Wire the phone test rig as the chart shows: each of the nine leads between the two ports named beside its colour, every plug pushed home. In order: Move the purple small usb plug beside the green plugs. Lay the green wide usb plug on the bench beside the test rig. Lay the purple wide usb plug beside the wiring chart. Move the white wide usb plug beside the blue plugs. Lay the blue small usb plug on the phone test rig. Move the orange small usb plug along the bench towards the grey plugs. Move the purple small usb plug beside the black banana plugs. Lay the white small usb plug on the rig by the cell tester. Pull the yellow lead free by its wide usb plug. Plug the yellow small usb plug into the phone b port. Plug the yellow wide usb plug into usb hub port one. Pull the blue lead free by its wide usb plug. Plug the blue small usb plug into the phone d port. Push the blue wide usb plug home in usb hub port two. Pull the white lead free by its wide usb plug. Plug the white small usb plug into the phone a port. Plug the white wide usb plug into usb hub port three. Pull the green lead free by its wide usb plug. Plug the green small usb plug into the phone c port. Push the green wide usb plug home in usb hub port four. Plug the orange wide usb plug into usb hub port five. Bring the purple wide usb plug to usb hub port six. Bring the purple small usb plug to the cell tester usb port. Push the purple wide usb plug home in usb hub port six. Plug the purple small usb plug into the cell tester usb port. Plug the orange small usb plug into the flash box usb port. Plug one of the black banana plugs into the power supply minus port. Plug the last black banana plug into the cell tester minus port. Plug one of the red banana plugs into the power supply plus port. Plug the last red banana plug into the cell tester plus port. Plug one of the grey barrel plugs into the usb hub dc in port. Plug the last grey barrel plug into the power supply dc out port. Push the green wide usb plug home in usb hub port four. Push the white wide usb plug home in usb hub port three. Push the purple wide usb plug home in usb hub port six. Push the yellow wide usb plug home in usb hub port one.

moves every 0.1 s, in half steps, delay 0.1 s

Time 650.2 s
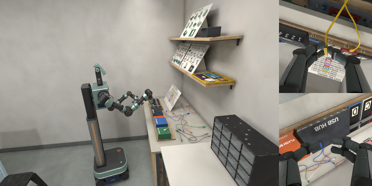C521 R527701655522591534520462590021t500481629i512519631m488519631e450692616 L492719720574567491490524596003t500512645i512492647m488492646e382717706

L499500498
hold
hold
hold
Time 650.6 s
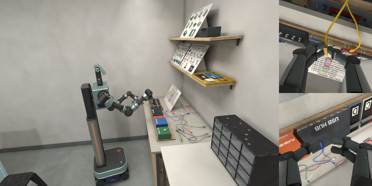C521 R527701654522591534520462590021t500481629i512519631m488519631e450692616 L492719720574567491490525596003t500512645i512492647m488492646e382717706

hold
hold
hold
R498494501 L498502525512492505500
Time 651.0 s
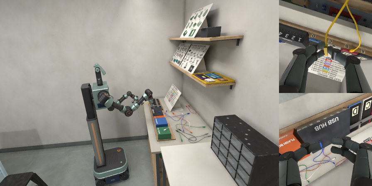C521 R527701654522591534520462590021t500481629i512519631m488519631e450692616 L492719720574567491490525596003t500512645i512492647m488492646e382717706

R497492503503498500500 L495504554523486512500
R497492505 L493506566528482515500
R497492505503500500500 L488504567530480517500
R497492505503500500500 L486502564528480518500t500485493i500512495m500512495
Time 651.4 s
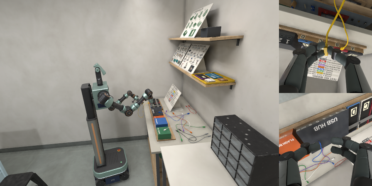C521 R527700655522591535519461590021t500481629i512519631m488519631e451691616 L492721729569572506481511598003t500512645i512492647m488492646e384716707

R498492504504498499500 L483502564528480518500t500483492i500514494m500514494
R498492504 L480500563528480518500t500482491i500515493m500515493
R498492504 L479498562527480519500
R497490505503500500500 L476494562527480519500
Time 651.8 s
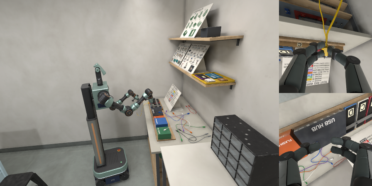C521 R527699656521590537518459589021t500481629i512519631m488519631e451691616 L488722743557577530467488594002t500511645i512492647m488492646e388715707

R497492505 L472494560527480519500
R497492503503500500500 L471492558527480519500
R495492504 L471488556527480519500
R497492503504498499500 L468486552525480521500t500484492i500513494m500513494
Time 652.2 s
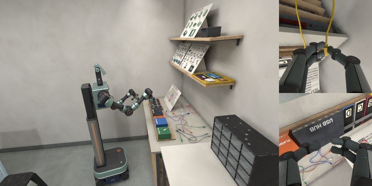C521 R526698658521590539518457589021t500481629i512519631m488519631e451691617 L482721757540576551458466584002t500511645i512492647m488492646e392714708

R497492505 L467484551525480521500t500486494i500511495m500511495
R498492504503500500500 L467484551525480521500t500487494
R497492505503500500500 L467482548525482521500
R495492504 L466478547526482522500
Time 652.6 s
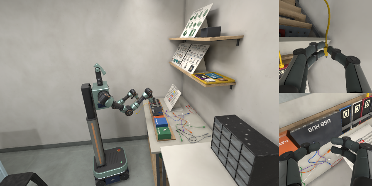C521 R526696659521589541518455588021t500481629i512519631m488519631e451690617 L476718769520570569454445570003t500512645i512492647m488492646e395713710

R495492504503498500500 L466476544526482522500
R498490504 L466474541526482522500
R498492504503500500500 L468472540526482522500
R497492505504500499500 L470472536526484522500
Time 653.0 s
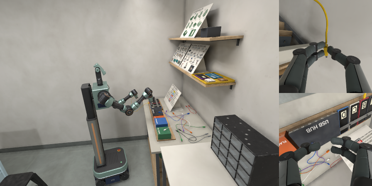C521 R526695660521588543517454587021t500481629i512519631m488519631e452690617 L468713779500557582456426551003t500512645i512492647m488492646e398711712

R495492504 L470470536526484522500
R497492503503498500500 L472468531526484522500
R498490504503498500500 L473466530526484522500
R498492504 L478466526526486522500
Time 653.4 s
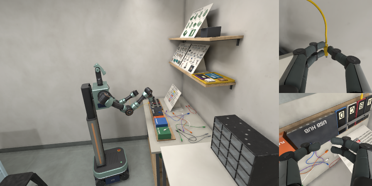C521 R526694661520587545517452586021t500481629i512519631m488519631e452690617 L462707787482539590465412531003t500512645i512492647m488492646e400710715

R495492504503500500500 L480466522524488522500
L486476514516492516500
hold
R499498498
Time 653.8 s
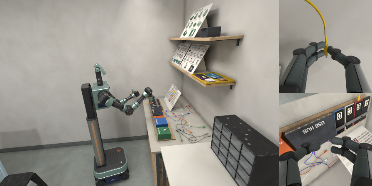C521 R525693662520586546516451585021t500481629i512519631m488519631e452689617 L458700792470521593477404514003t500512645i512492647m488492646e401709717

hold
hold
hold
hold
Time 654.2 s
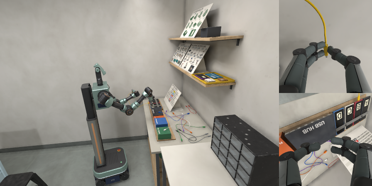C521 R526693662520586546516451585021t500481629i512519631m488519631e452689617 L458700792469521593477404514003t500512645i512492647m488492646e401709717

B500499499
B499495492
B498486479
L498494494502500499500 B496476464
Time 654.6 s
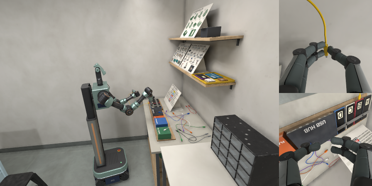C521 R526693659521587546518451585021t500481629i512519631m488519631e452689616 L460701790471521593477404515003t500512645i512492647m488492646e402709716

B494467450
B492459438
B491454430
B490451426
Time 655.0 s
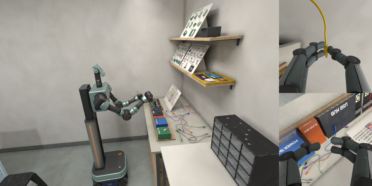C521 R527693618528587542531451581021t500481629i512519631m488519631e448689591 L482700757486521597479404517003t500512645i512491647m488492646e412709697

B490452427
B490453428
B491458435
B493464445
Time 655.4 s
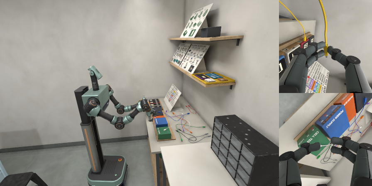C521 R518693563536586536547450573021t500481629i512519631m488519631e435689553 L504700709506520598483404521003t500512645i512491647m488492646e423709665

B495472458
B496481471
B498492486
hold
